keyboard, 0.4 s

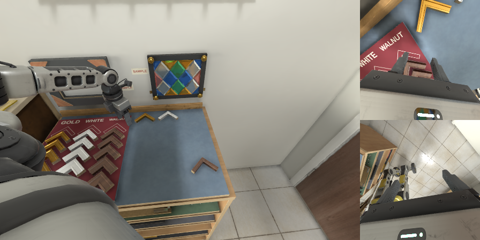R 440 184 -108, 0 100 0, 82 0 -57, 110. L -244 457 496, 4 100 4, 77 0 -64, 59. Base. Head 35 43. Camera 544, 0 68 73, 100 0 0

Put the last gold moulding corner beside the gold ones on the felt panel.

L> d58 f4 w58 i5 l4 z27
